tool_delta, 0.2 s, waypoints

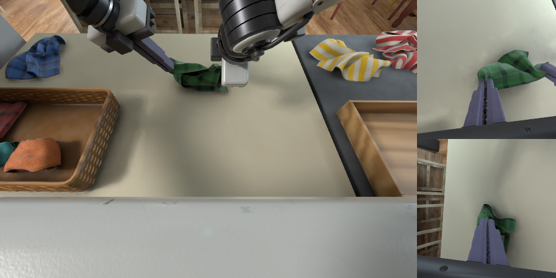R 50 289 392, 0 74 67, 0 67 -74, 2. L -110 288 397, 42 84 34, 91 -39 -16, 3. Base. Head 0 60. Camera 1146, 0 87 50, 100 0 0

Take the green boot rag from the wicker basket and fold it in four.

R498526504506500500498 L477496512500500500503 B500500500
